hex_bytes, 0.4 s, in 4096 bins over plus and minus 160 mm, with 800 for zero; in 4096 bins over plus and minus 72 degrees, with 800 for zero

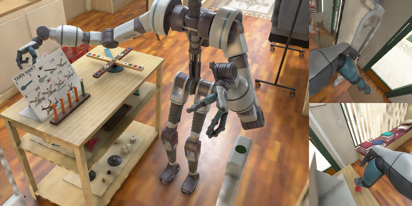R -802 996 1684, 15 70 -70, -97 -3 -24, 32, tips 21 22 153, 22 94 154, 9 54 92. L 195 799 933, -75 57 -35, -48 -10 87, 119, tips 21 14 152, 30 -130 154, 6 -130 154. Base. Camera 1182, 1 61 80, 100 -1 0

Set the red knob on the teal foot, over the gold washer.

7C17FA83C80380A7FDBB0800800800800800800800800800800800800800800800000800800800800800800800800800800800800
